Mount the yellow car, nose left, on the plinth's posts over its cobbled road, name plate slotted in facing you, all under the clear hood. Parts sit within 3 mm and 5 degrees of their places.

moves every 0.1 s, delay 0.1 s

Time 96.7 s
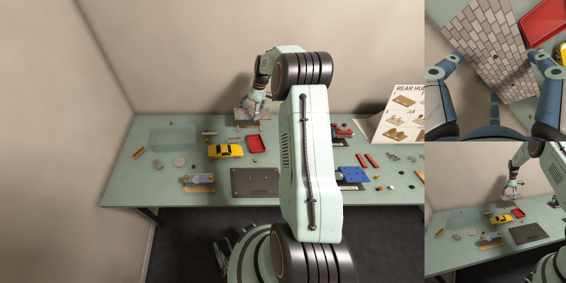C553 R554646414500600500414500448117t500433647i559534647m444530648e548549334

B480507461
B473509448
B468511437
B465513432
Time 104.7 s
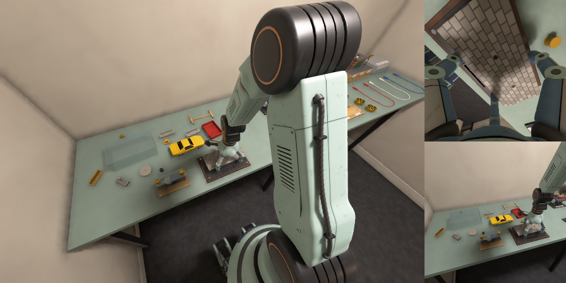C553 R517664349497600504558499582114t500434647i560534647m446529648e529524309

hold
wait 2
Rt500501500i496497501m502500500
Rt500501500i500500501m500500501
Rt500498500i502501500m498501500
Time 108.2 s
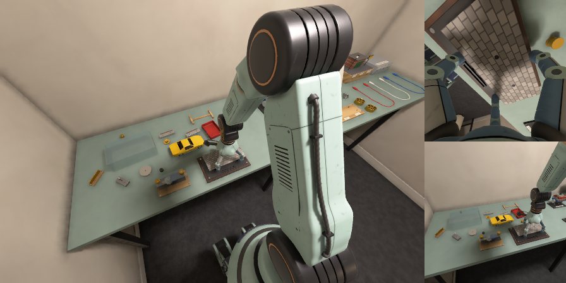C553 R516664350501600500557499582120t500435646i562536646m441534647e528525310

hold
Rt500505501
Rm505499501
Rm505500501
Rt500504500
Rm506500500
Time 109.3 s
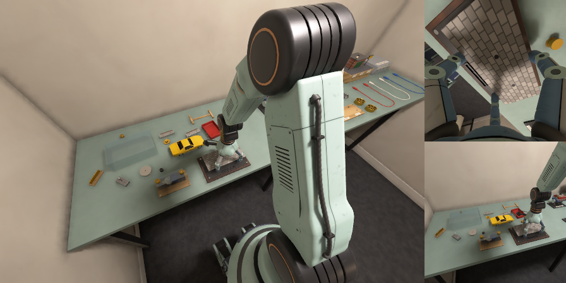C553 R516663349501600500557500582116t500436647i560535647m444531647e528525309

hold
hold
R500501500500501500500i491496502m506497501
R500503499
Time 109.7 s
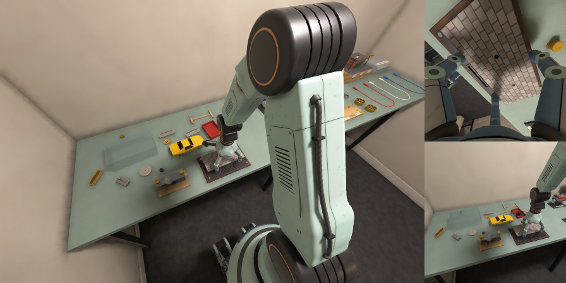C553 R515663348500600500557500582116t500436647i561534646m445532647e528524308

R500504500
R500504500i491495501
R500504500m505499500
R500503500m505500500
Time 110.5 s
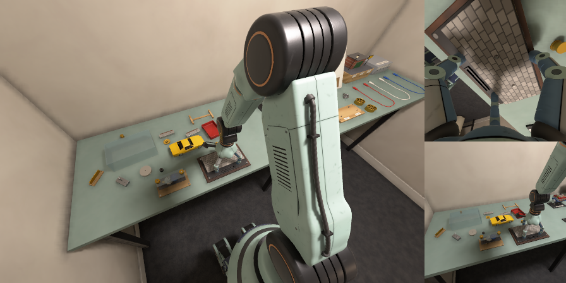C553 R515666348500600500558500582115t500436647i561535647m445530647e527526310

Rt500502500i496497501m503500500
Rt500501500i499500500m499500500
Rt500498500i501501500m498501500
Rt500495500i503502500m496502500
Rt500491500i508504500m490507500
Rt500490500i506503500
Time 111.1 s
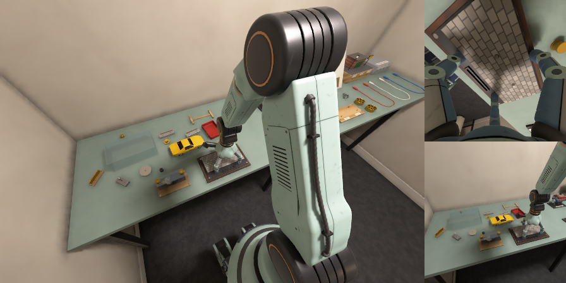C553 R515666348500600500558500582119t500434647i563536646m443531647e527526310

Ri500501500
Ri497499500
hold
hold
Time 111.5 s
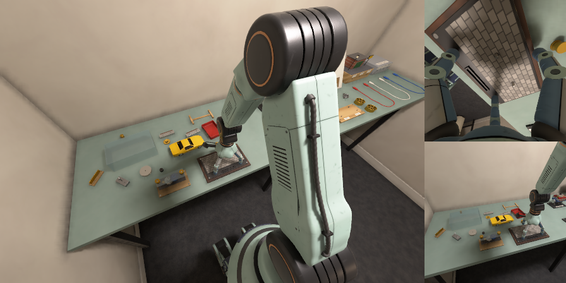C553 R515666348500600500558500582136t500424647i566538647m434537647e527526310

hold
Rm500501499
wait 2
R500491500
R499481500
R496469502
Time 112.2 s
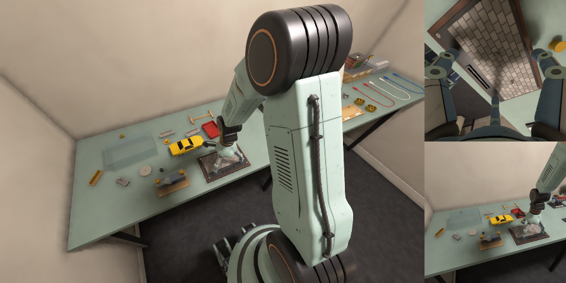C553 R515663348500600500558500582136t500424647i566538646m434538646e527525309

R490461505499499500500
R475464511
R459473519500499500500
R450485523500498500500
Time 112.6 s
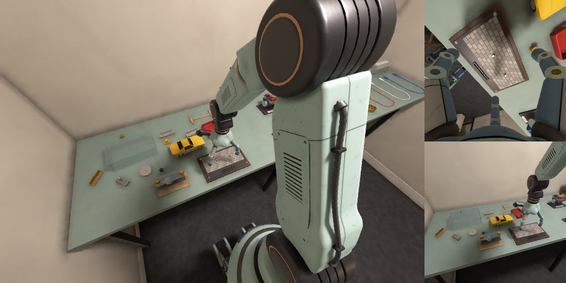C552 R507648352500600500557500582136t500424647i566538646m434538646e528519301

R446494524
R446500525500499501500
R447504524500498501500
R452509522
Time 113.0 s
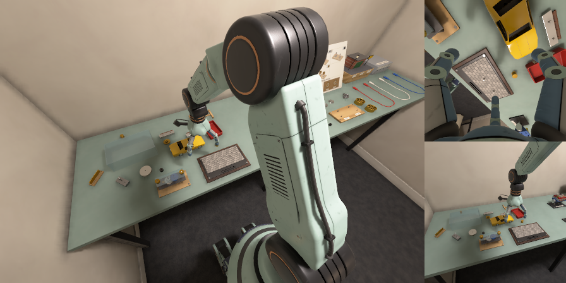C553 R484646362501600499555500583136t500424647i566538646m434538646e519525306

R459514519501499501500
R476518511
R492519504
R500512500
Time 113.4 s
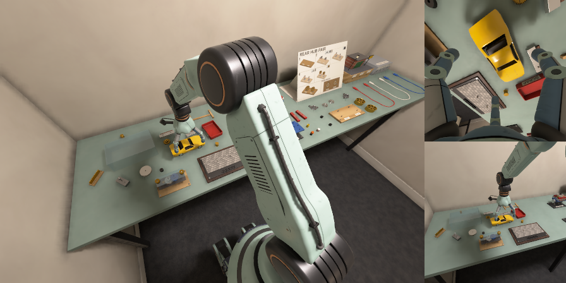C553 R469652369501600500554500584136t500424647i566538646m434538646e510536313

hold
hold
hold
R500509503t500506499i494497500m506496500
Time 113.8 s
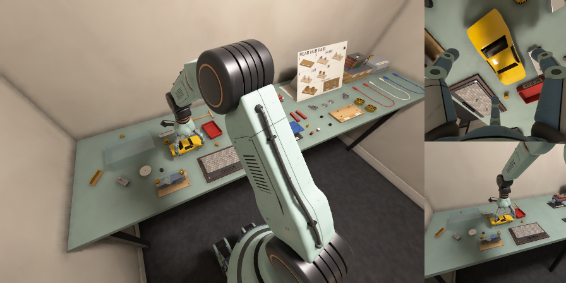C553 R469654369500600500554500584136t500424647i566538646m434538646e509537314

R500519505t500512499i490494500m510494500
R500526504t500505500i498499501m502499501
R500528502t500503501i494497502m506497502
R500522500t500499500i497498500m503498500
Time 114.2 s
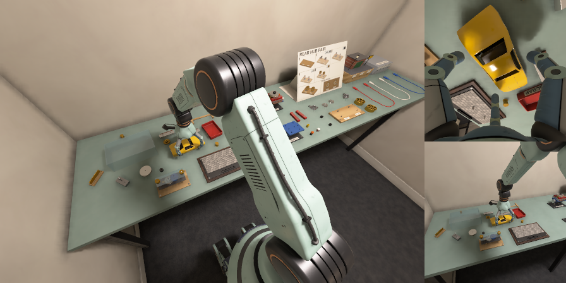C553 R469663370500600500554500584121t500432647i560535647m440535647e507541317

R500514500t500501499i498499499m503498499
R500507499500499500500t500502500i499499499m501499499
R500502500t500501500m501499500
R500500500500500500500t500505501i493496501m507496501
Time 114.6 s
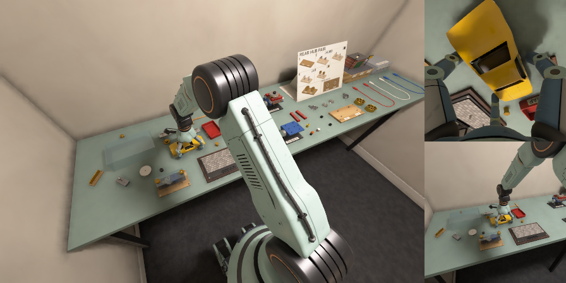C553 R469668370500600500553500585114t500434647i556532647m444532647e506545319

Rt500501500i498499500m503499500
Rt500504500i497498500m503499500
Rt500503499i497499499m503498499
Rt500504500i497498500
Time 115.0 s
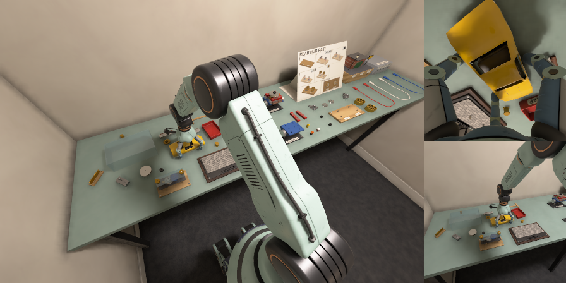C553 R469668370500600500553500585106t500437647i552530647m449530647e505545319

Rt500504500i496498500m504498500
Rt500504500i500499500m505497500
Rt500499500
Rt500502500i495497500
Rt500506500i489494500m506497500
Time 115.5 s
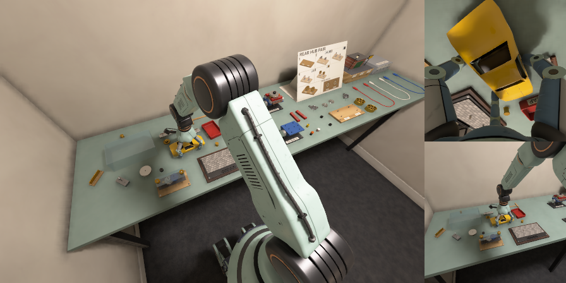C553 R469668370500600500553500585099t500440647i551529647m454526646e505545319

Rt500508500i488493500m510495500
hold
hold
Ri489494500
hold
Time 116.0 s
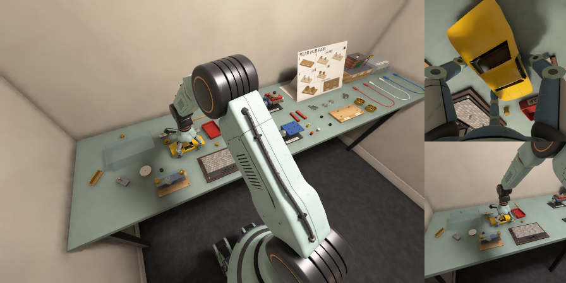C553 R469668370500600500553500585093t500444647i550528647m456523647e505545319

R500499500
R500494500
R500486500
R500475500
R501468500500497500500
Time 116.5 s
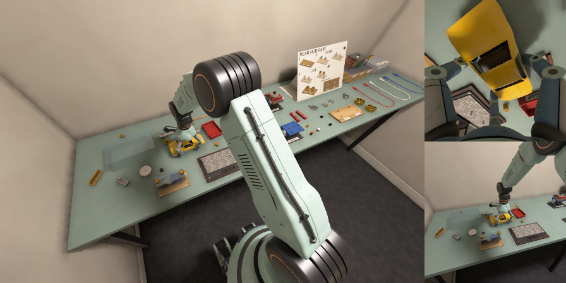C553 R469664370500600500553500585093t500444647i550528647m456523647e506544318

R502471500500487500500
R503478499500475500500
R505483498500470500500
R507484498500469500500
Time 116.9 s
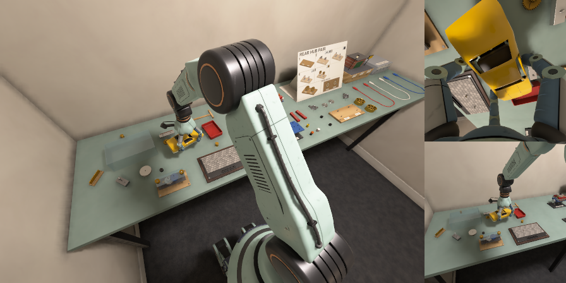C553 R470653370500600500530500595091t500446647i550528647m456522647e509537314

R509485497500469500500
R512487496500469500500
R514489495500468500500m507500499
R515491495500468500500
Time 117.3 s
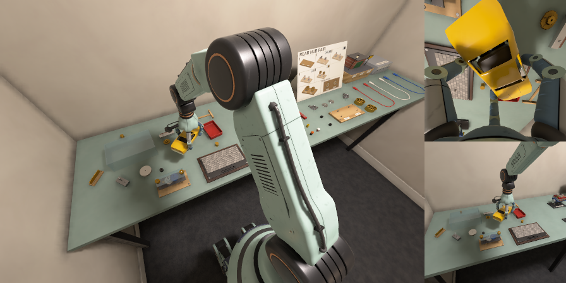C553 R475646368500600500483500599091t500446647i550528647m456522647e513532311

R515493495500469500500
R516495494500469499500
R517495494500468499500
R517496495500469500500
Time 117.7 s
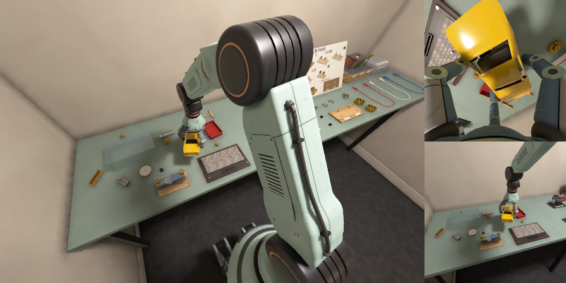C553 R482644366500600500439500579091t500446647i550528647m456522646e517528308

R517497495500469500500
R517499494499469499500
R517499494499469499500
R517500494500469500500
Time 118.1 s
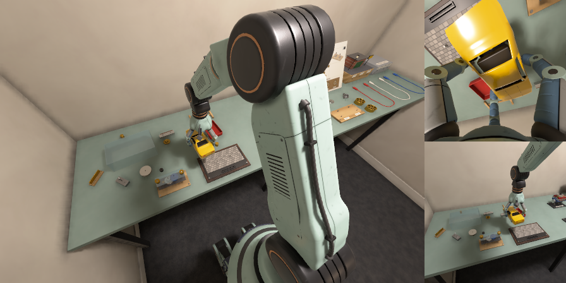C553 R489643363501600499410501543091t500446647i550528647m456522646e521525306

R517501494500468500500
R517501494500468500500
R518501494500469499500
R517502494500469499500m507501500
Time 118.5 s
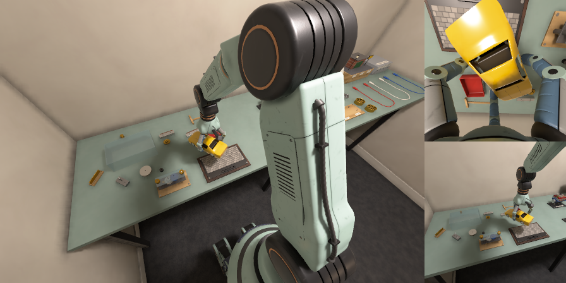C553 R497643361501600499400501497091t500446647i550528647m456522646e524522304

R517503494500468500500
R517504494500469500500
R516506495500469499500
R515508495500469499500m508500500
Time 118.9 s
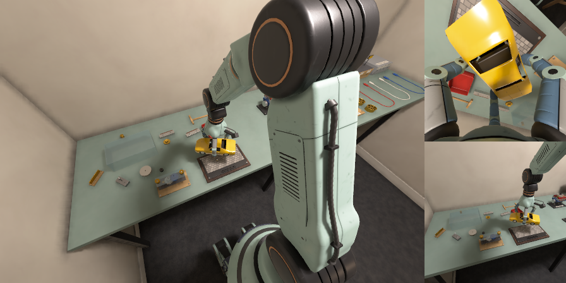C553 R504645358501600500413501451091t500446647i550528647m456522647e527520302

R514510495500469500500
R512513496500472500500
R509521497500483500500
R505528498
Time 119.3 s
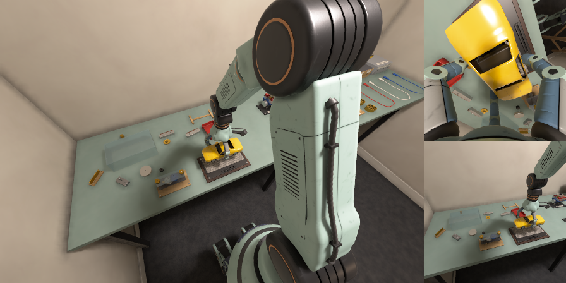C553 R510650357501600500441501419091t500446647i550528647m456522647e528521303

R502526499
R501518500m508501499
R500508500
R500502500
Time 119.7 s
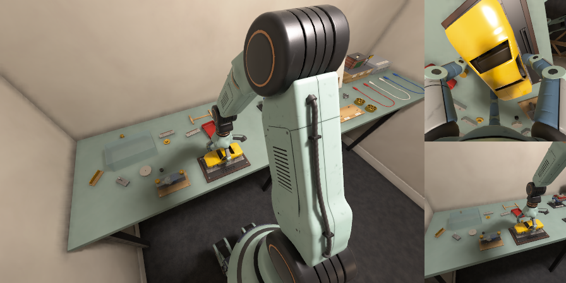C553 R511660356501600500442500418091t500446647i550528647m456522647e527525309

hold
hold
R500502500499499500500
R500503500499498501500
R500504500499499501500
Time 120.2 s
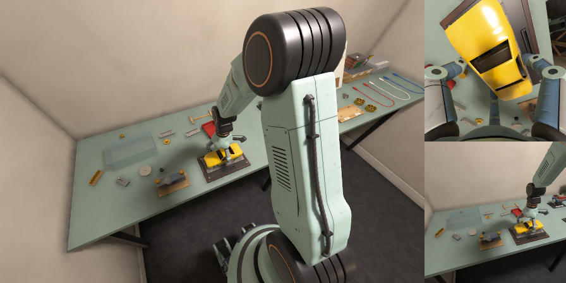C553 R511661356501600499443500418091t500446647i550528647m456522646e527526310

R500504499
R500503500
R500503500
R500503500
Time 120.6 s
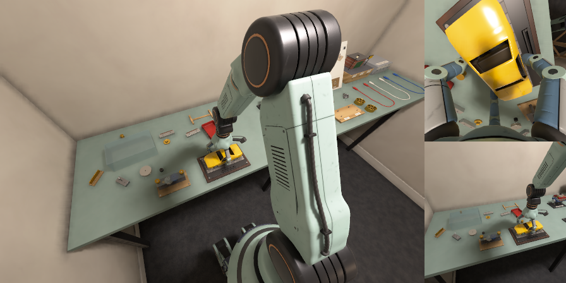C553 R511662356500600498444499417091t500446647i550528647m456522646e526527311

R500503500
hold
R500500500
hold
hold
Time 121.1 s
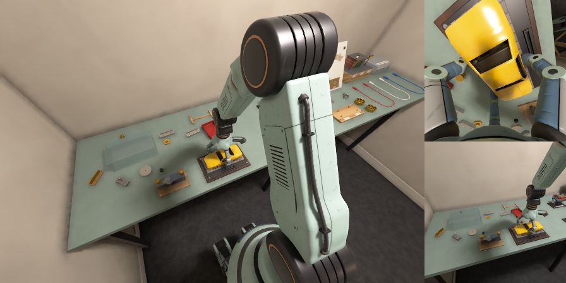C553 R511663356500600498444499417091t500446647i550528647m456522646e526528312

R500500500t500501500i494497500m504500500
Rt500501500i500500501m500500501
Rt500498500i502501500m498501500
Rt500495500i503502500m496502500
Rt500488500i508505500m487509500
Rt500489500i508506500m487510500
Rt500494500i503503500m491508500
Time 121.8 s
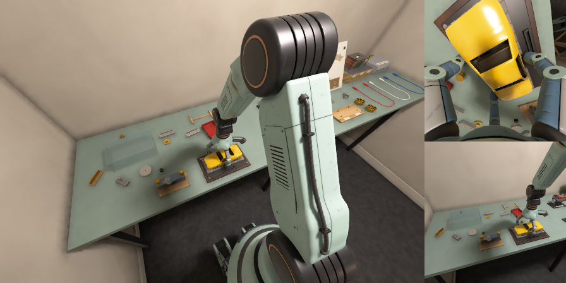C553 R511663356500600498444499417109t500437647i557532647m448527647e526528312

Ri499500500
Rm500501500
hold
R500497500
R500491500
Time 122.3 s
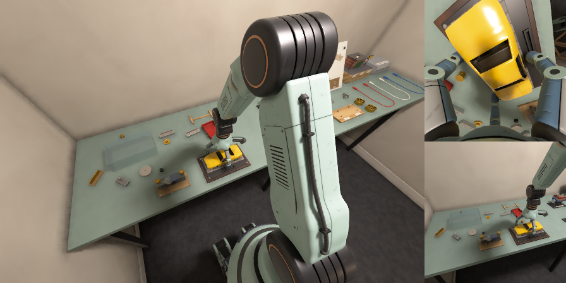C553 R511663356500600498444499417116t500434647i558533647m443533647e526528312

R500483500
R500477500
R500476500
R500480500
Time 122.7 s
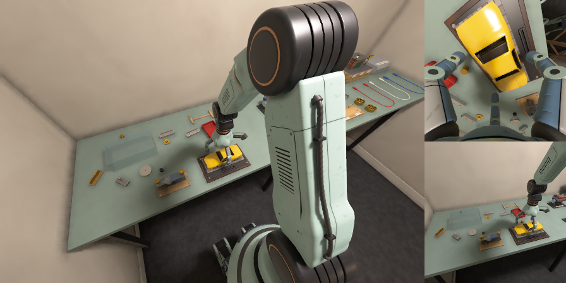C553 R511655356500600499444499417116t500434647i558533647m443533647e528524308

R500488500
hold
R500499500
hold
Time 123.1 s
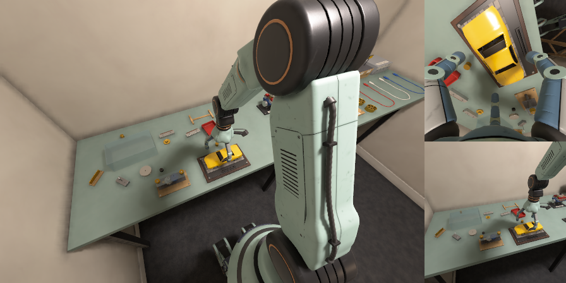C553 R511651356500600498444499417116t500434647i558533647m443533647e529521304

hold
R500496500
R500492500
R500489500
R500488500
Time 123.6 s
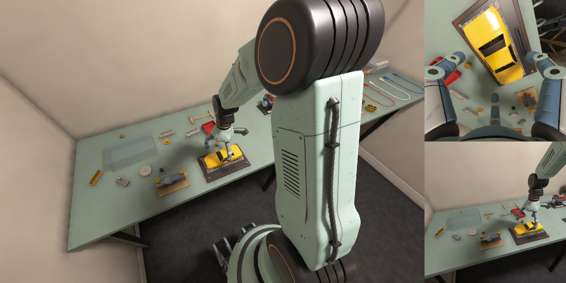C553 R511649356500600499444499417116t500434647i558533647m443533647e529520303

R500491500
hold
hold
hold
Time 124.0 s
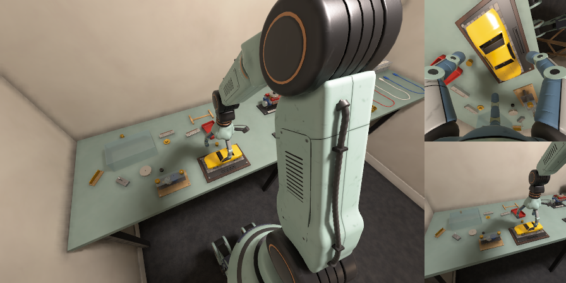C553 R511645356500600499444499417116t500434647i558533647m443533647e530519301

B504502500
B514509500
B528517500
B538523500
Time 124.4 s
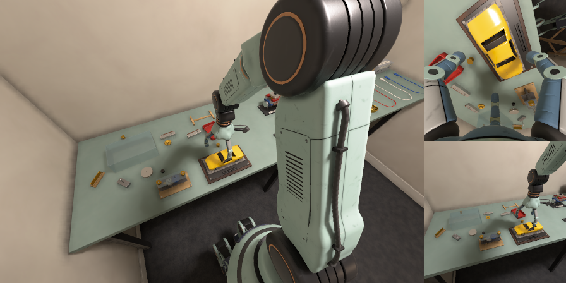C552 R510645356500600499444499417116t500434647i558533647m443533647e530519301

B540524500
B535521500
B524514500
hold
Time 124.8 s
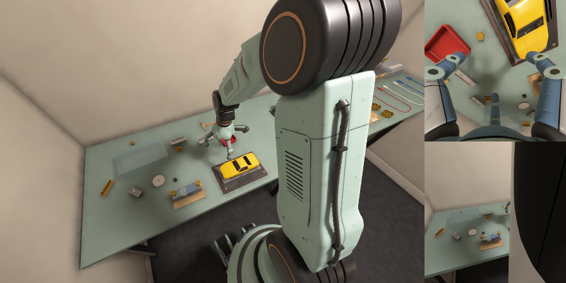C553 R511646356501600498443499418116t500434647i558533647m443533647e532519300

hold
hold
hold
hold
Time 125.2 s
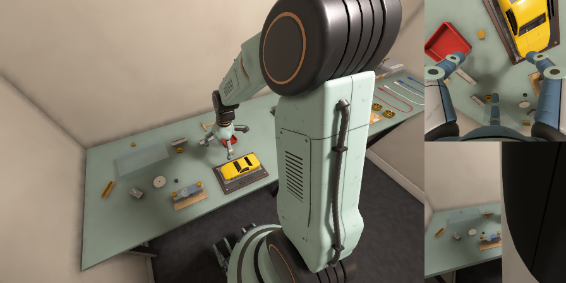C552 R511645356500600499444499417116t500434647i558533647m443533647e529519302

hold
hold
R499500499500501500500
R491500497500504500500t500511500i491495500m509495500
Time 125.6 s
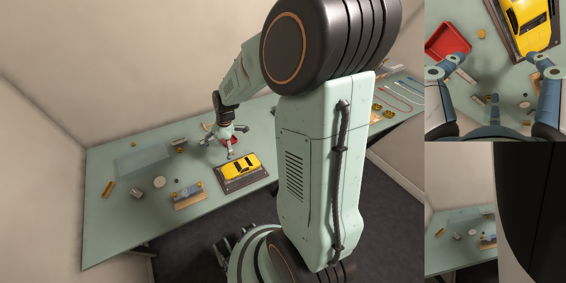C553 R511645356500600498443499418116t500434647i558533647m443533647e530519301

R481500494500508500500
R467500489500515500500t500509500i491495500m509495500
R456500485500521500500t500505500i491495500m509495500
R447500482500525500500i491495500m510495500
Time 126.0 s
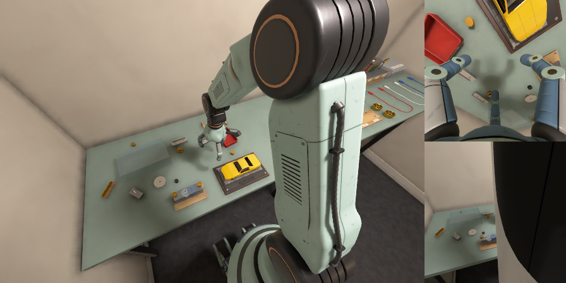C553 R500645352500600499430499429095t500445647i548528647m452527647e527519300

R443500480500527501500t500504500i491494500m510495500
R442500480500527501500t500507500i490494500m510494500
R441500480500528501500t500508500i490494500m510494500
R441500480499528501500t500511500i489494500m511494500
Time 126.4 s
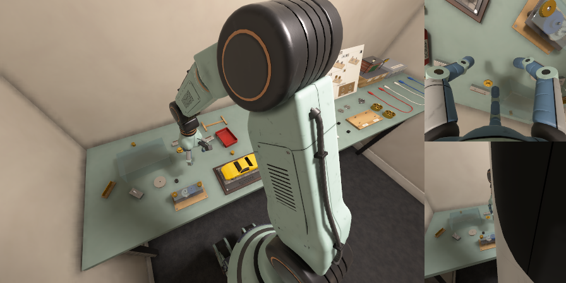C553 R476645344500600500408500462072t500452647i537521647m464521647e517521298

R441500480499528501500t500512499i489494499m511494499
R442500481500528501500t500512499i488493499m512493499
R441500480500528501500t500512500i489494500m510494500
R442500480499528501500t500511500i496497500m504497500
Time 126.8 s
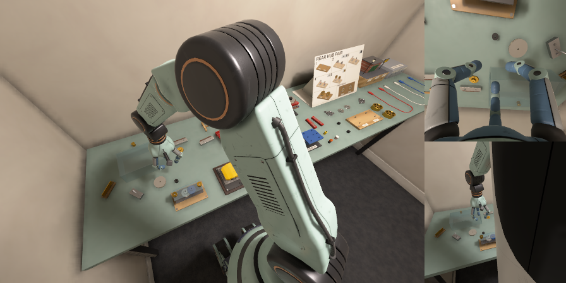C553 R450645335500600500400500503042t500466646i524514647m477513647e505526296

R442500480499528501500t500511500i496497500m503498500
R442500480500528500500t500502499i495497498m505497498
R441500480500528500500t500503498i490494496m510495496
R442501480500527501500t500501500i499500500m501499500
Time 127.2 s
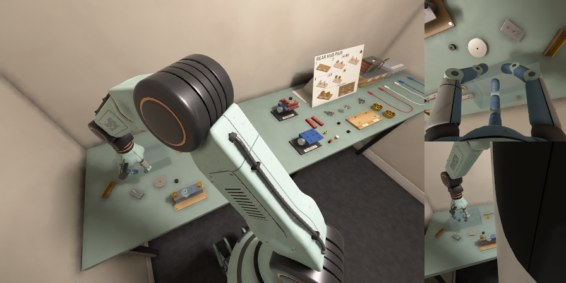C553 R424645326501600500410501544026t500476646i517510646m483510646e491535294

R442501480500528501500t500505499i497499499m502499499
R442504481500528501500t500507499i495498498m504497498
R444509482500527501500t500498501i502501501m498501501
R454520485500526501500t500499500i499499500m501500500
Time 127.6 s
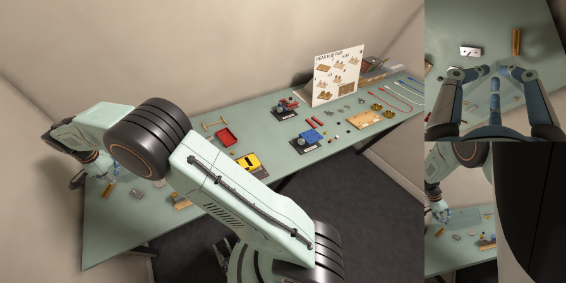C553 R399646317500600500436500577015t500482645i512507644m488507644e476549290

R468529489500523500500t500498502i505503503m495503503
R483529495500517501500t500501501i504502502
R494523499500512501500
R500512501
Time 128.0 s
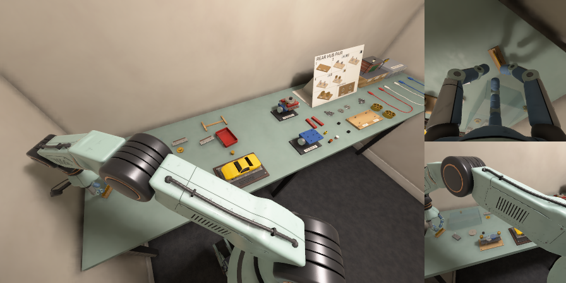C553 R387657313500600500462500592023t500479647i517510647m484509647e466568287

hold
hold
hold
R498505503500502500500
